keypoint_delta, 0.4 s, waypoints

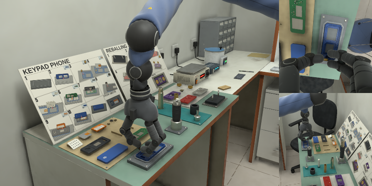R -4 470 755, 1 100 1, 85 0 -53, 8, tips 0 -16 158, 15 14 159, -15 16 160. Camera 508, -1 35 94, 100 3 0

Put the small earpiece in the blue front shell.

R506518492504501496496500501t500502499i500501500m500499500
